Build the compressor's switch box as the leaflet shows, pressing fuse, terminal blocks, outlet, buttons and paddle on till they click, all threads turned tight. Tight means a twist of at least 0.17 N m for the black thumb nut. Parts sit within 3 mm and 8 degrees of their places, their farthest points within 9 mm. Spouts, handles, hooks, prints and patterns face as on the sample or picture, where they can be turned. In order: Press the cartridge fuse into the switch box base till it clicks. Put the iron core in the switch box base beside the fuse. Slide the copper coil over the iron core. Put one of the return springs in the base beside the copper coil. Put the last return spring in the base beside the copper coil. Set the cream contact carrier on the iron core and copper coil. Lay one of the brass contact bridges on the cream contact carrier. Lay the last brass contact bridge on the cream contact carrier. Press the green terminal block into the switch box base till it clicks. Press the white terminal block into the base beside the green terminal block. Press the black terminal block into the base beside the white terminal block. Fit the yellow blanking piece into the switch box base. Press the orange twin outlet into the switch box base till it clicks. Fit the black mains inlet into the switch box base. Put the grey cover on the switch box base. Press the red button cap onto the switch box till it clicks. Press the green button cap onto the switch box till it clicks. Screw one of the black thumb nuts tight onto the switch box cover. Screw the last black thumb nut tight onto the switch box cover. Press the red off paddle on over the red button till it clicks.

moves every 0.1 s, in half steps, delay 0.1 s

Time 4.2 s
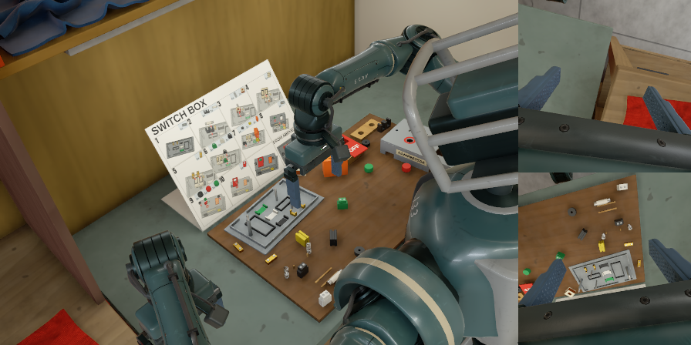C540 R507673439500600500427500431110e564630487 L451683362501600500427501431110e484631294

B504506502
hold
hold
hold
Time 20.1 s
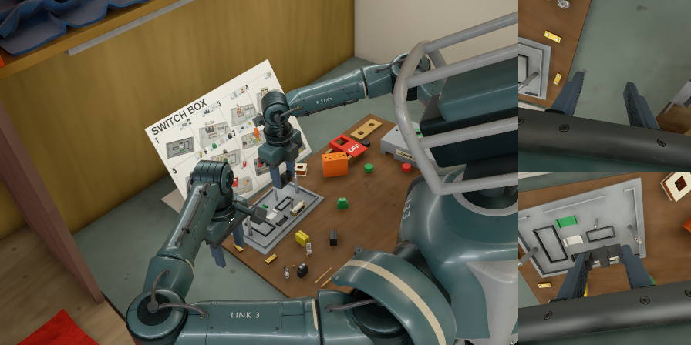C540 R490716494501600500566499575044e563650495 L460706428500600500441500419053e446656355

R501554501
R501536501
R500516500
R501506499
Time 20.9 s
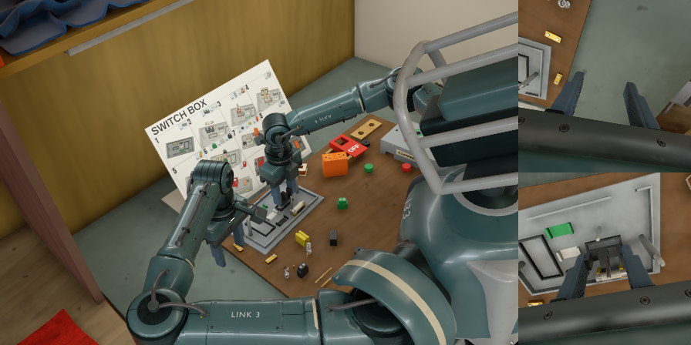C540 R489728493500600500566499575044e562657495 L460706428500600500441500419053e446656355

R497514500
R500506500
R500504503
R500504506
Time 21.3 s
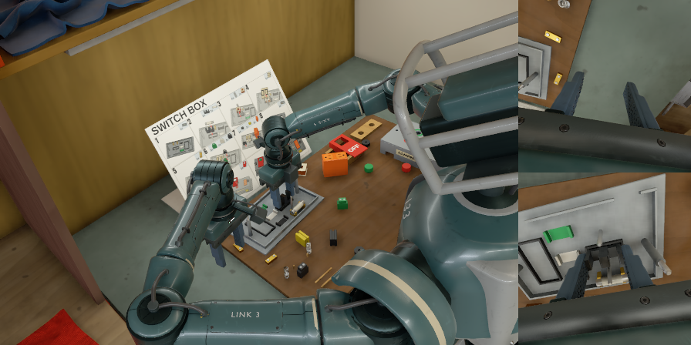C540 R489730493500600500566500575044e561658495 L460706428500600500441500419053e446656355

R500508503
R501508499
hold
hold
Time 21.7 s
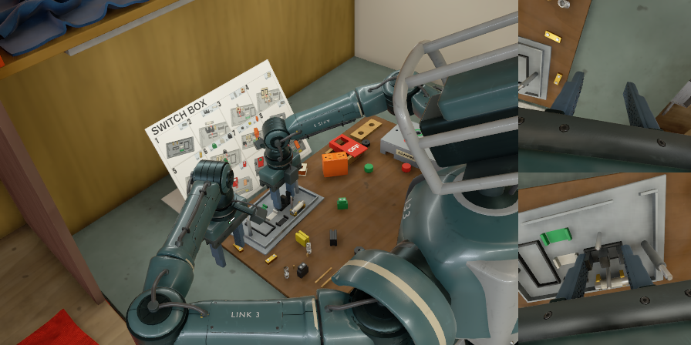C540 R489732494500600500566499575044e561659495 L460706428500600500441500419053e446656355

hold
R500502500500500500510
R500502500500500500506
hold
hold
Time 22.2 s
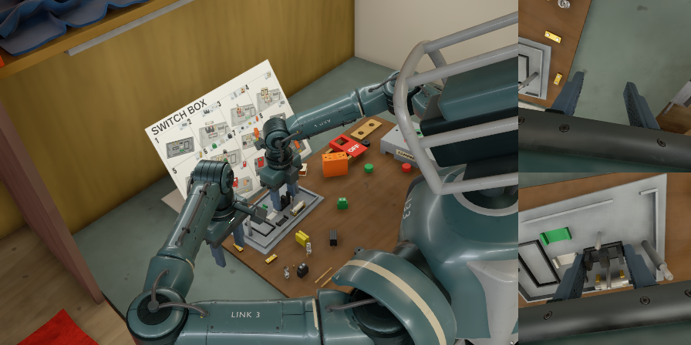C540 R489732494500600500566500575050e561659495 L460706428500600500441500419053e446656355

R499486499
R500462500
R500442500
R500434503500498500500
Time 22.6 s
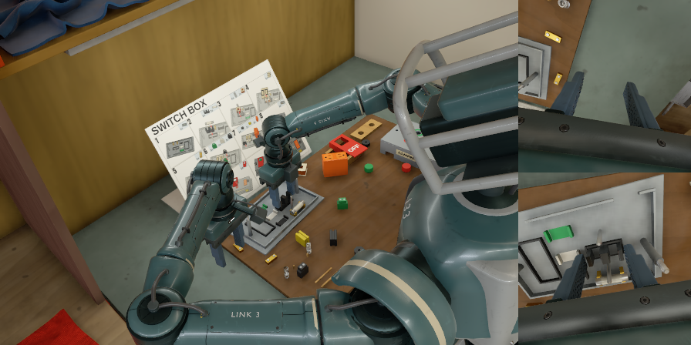C540 R489728494500600500566500575050e562657495 L460706428500600500441500419053e446656355

R502438507500486500500
R506450514500468500500
R510464524500452500500
R510476530500444500500
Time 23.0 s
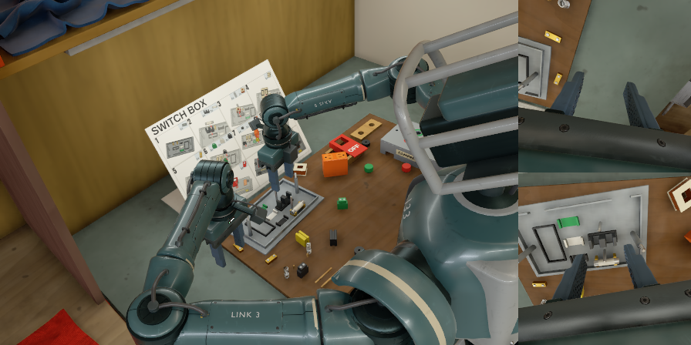C540 R490714496500600500552500585050e565650496 L460706428500600500441500419053e446656355

R512484531500438500500
R513490532500436500500
R512494531500436500500e506498506
R512498531501436499500e507498504
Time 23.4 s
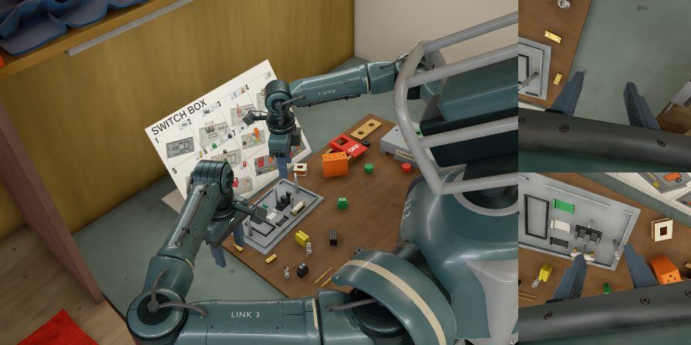C540 R492711502500600500513500599050e567650498 L460706428500600500441500419053e446656355

R512500531501438499500e507500504
R512502531500438500500
R512504531500436500500
R513508530500436500500
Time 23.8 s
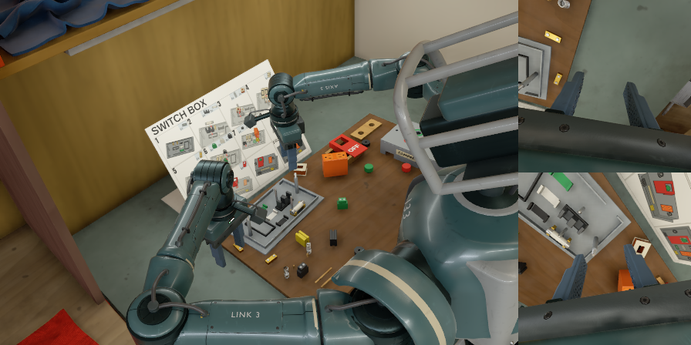C540 R495711509500600500466500594050e569650499 L460706428500600500441500419053e446656355

R513512530500436500500
R512516531500436500500
R512520531500436500500
R512526531500438500500
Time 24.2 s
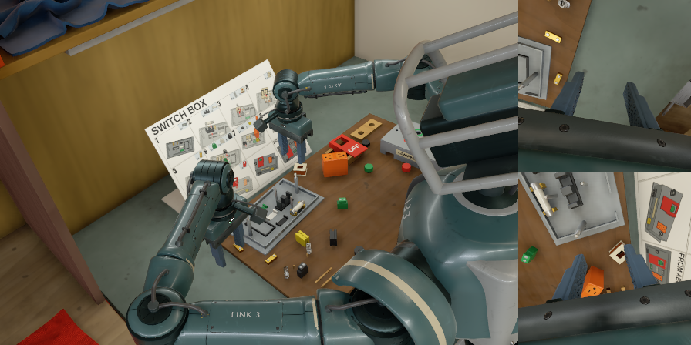C540 R498713516500600500426500567050e571653500 L460706428500600500441500419053e446656355

R510532527500444500500
R509536523501452499500
R506538517501464499500
R503534508500480500500
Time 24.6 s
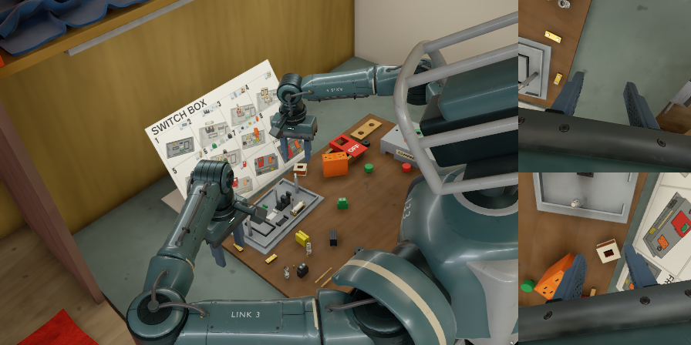C540 R500720522501600500405501530050e571657501 L460706428500600500441500419053e446656355

R503524503500492500500
R501510501
hold
hold
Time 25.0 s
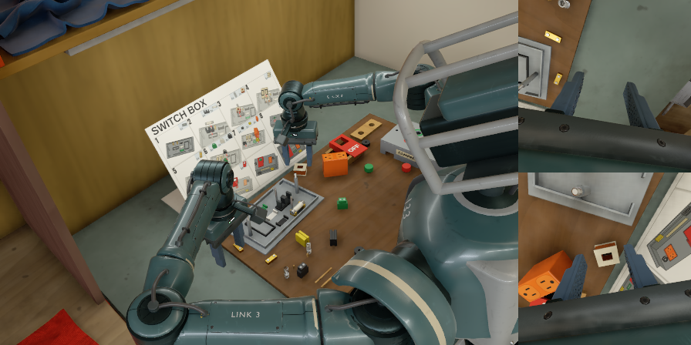C540 R501725523501600500402501520050e571660501 L460706428500600500441500419053e446656355

R499520501500500500497
R500538503
R501542501
R500532500
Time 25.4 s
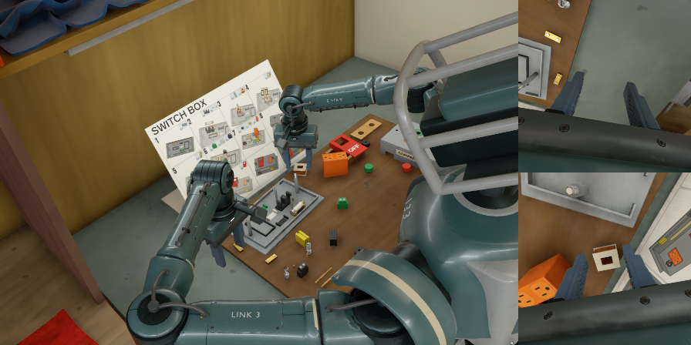C540 R501729523501600500402501521047e571662500 L460706428500600500441500419053e446656355

R499518499
hold
R500500500
hold
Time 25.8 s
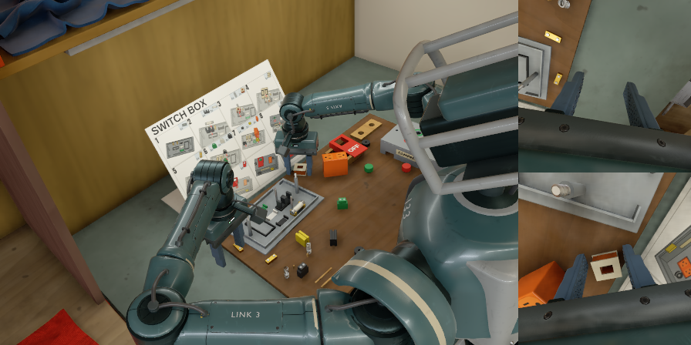C540 R501734523501600500402501521047e570664500 L460706428500600500441500419053e446656355

R500500500499500501483
hold
hold
hold
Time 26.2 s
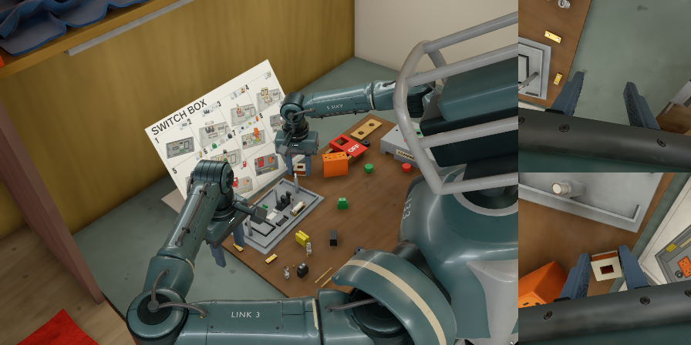C540 R501734523500600500402500521035e570664500 L460706428500600500441500419053e446656355

R500496500
R500480500
R500458500500500500495
R497436494501502499500
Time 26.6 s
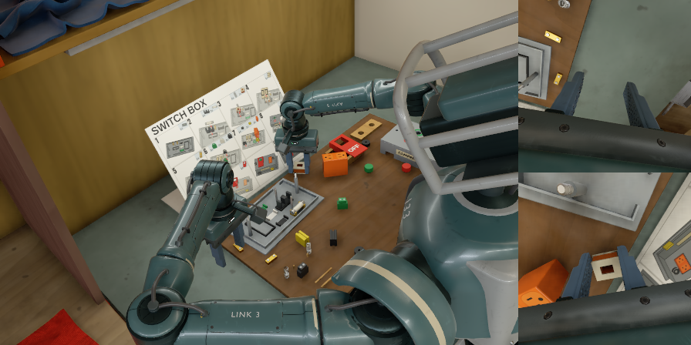C540 R501729523500600500402500520034e571662500 L460706428500600500441500419053e446656355

R494424486501508499500
R484426465500518500500
R475438442500526500500
R468458427500532500500
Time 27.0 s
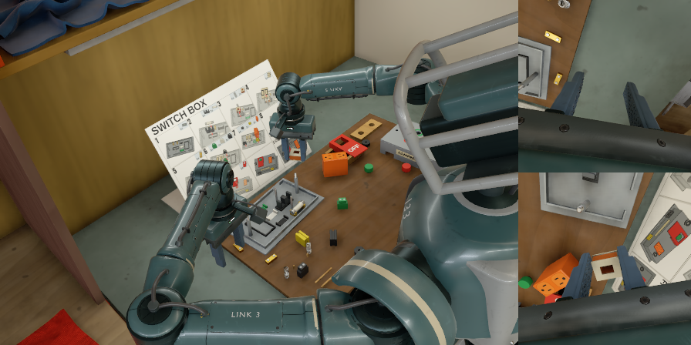C540 R498716518500600500405500530034e571656500 L460706428500600500441500419053e446656355

R464478420500536500500e473476482
R465496418500538500500
R467510423500536500500
R472526437499530499500
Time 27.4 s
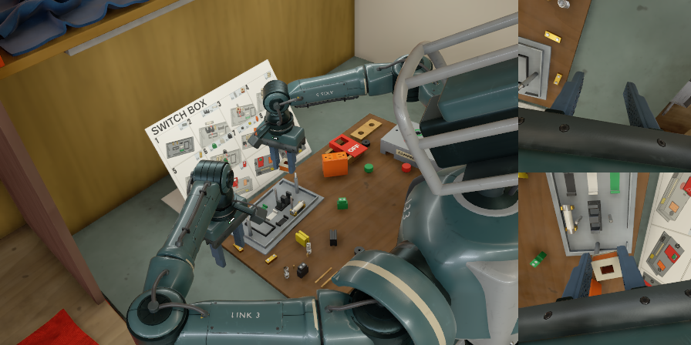C540 R490712500500600501416500554034e565651497 L460706428500600500441500419053e446656355

R480536452499522499500
R488534475499512501500
R494528489500506503500
R499516496
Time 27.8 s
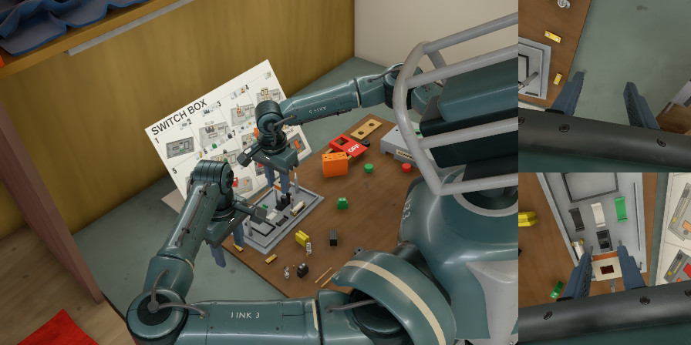C540 R486719492501600500425500566034e560654494 L460706428500600500441500419053e446656355

R499504499500500500500
R500500500
hold
hold
R500504500500502500500
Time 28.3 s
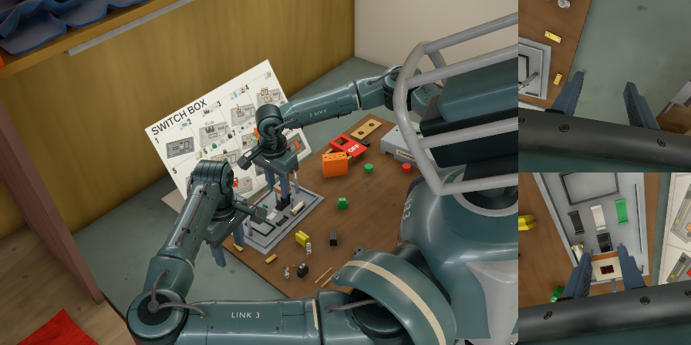C540 R486720491501600500425500566034e560655494 L460706428500600500441500419053e446656355

R501510499500504500500
R501516499
R500518500500502500500
R500516500
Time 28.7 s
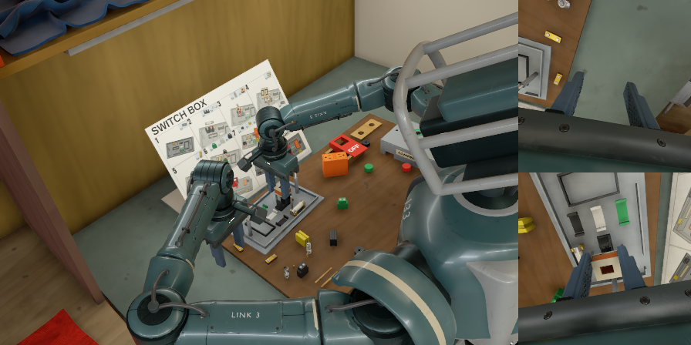C540 R486722491500600500426500567034e560656494 L460706428500600500441500419053e446656355

R500514500
R500510500
R500508500
R500504503
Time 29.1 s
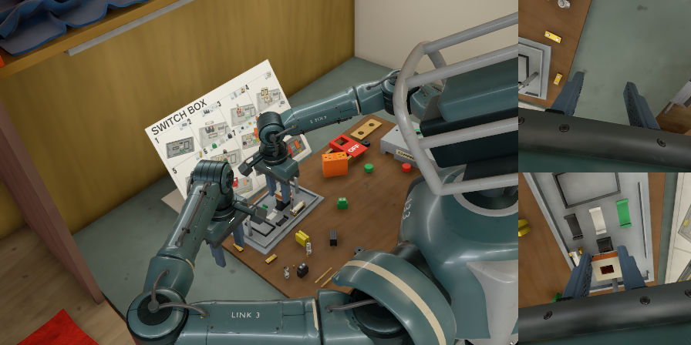C540 R486725491500600500427500568034e560658494 L460706428500600500441500419053e446656355

R500506506
R500516503
R501526499
R500526497
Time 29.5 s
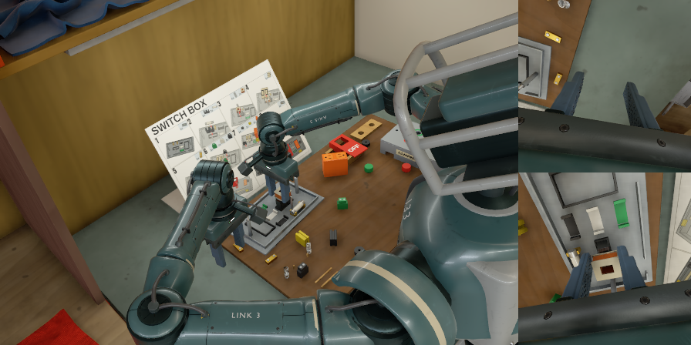C540 R486728491501600500427500568034e560659493 L460706428500600500441500419053e446656355

R499514499
R500508500
hold
hold
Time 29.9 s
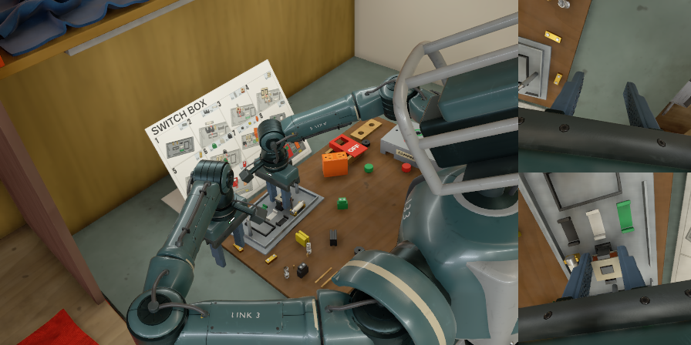C540 R486731491500600500427500568034e559660493 L460706428500600500441500419053e446656355

R500500500500500500510
R500500500500500500506
hold
hold
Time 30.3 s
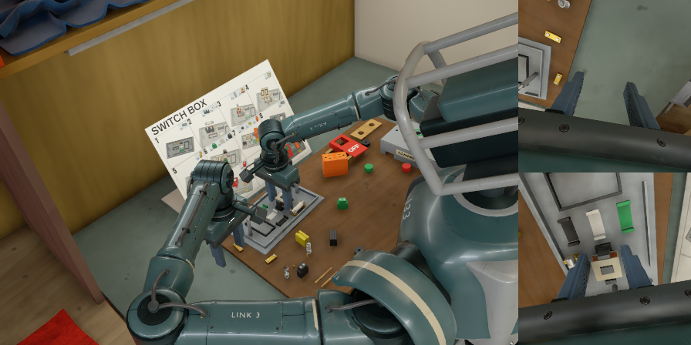C540 R486731491500600500427500568040e559660493 L460706428500600500441500419053e446656355

R500488500
R500468500
R500452500
R500446500
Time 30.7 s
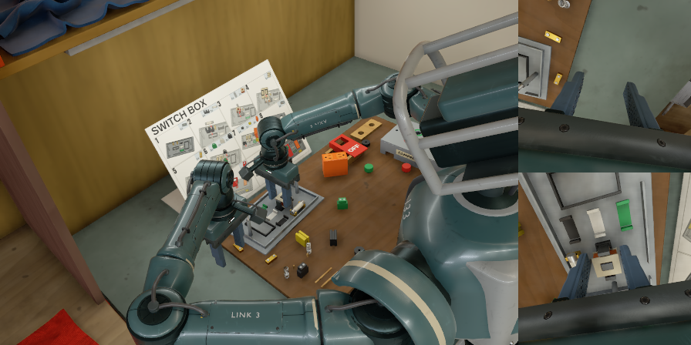C540 R486727491500600500427500568040e560659493 L460706428500600500441500419053e446656355

R504458493500508500500
R507476484500524500500
R511490474500538500500
R514496466500550500500
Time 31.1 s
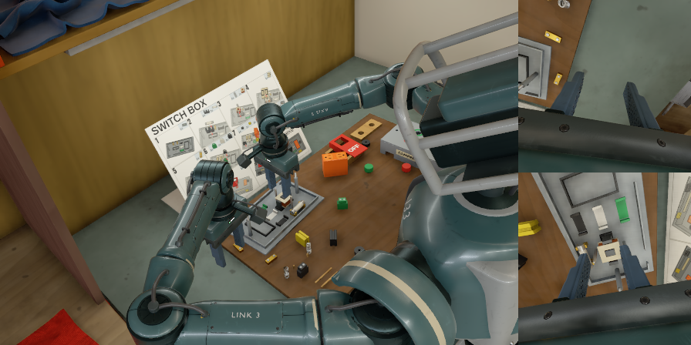C540 R487718490500600500432500574040e561654494 L460706428500600500441500419053e446656355

R516498460500556500500
R516500460499558499500
R516500460499558499500
R516500460500558500500
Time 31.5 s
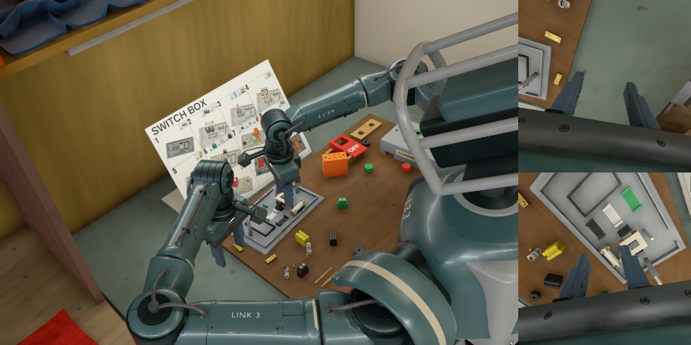C540 R490718481500600500467500595040e563652495 L460706428500600500441500419053e446656355

R516502460500558500500
R518504459500560500500
R518502459500560500500e501484499
R516502460499558499500
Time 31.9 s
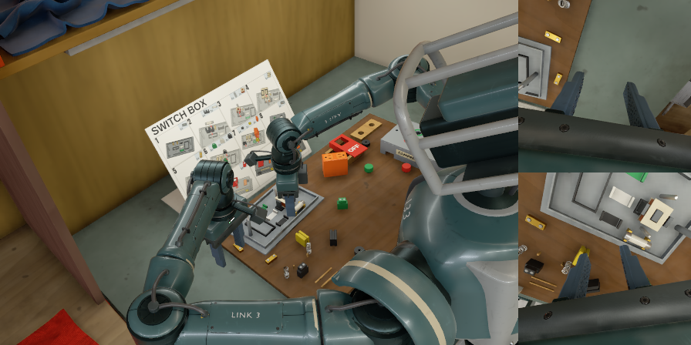C540 R494718472500600501511499599040e564650496 L460706428500600500441500419053e446656355

R515504459499558499500
R515506459500558500500
R516506460500558500500
R516506460499558499500
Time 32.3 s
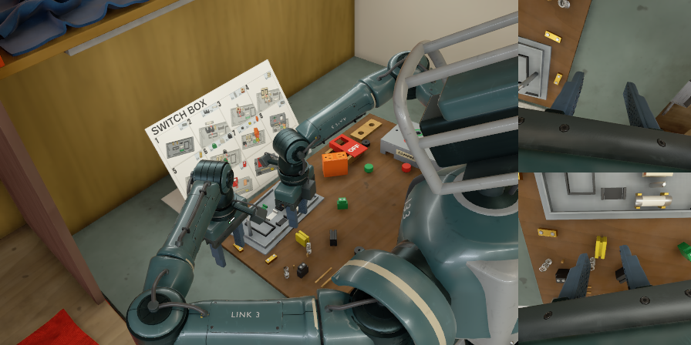C540 R497719463500600501553500585040e563648495 L460706428500600500441500419053e446656355

R515508464499554499500
R512508470500546500500
R510510476500534500500
R505512483500524500500
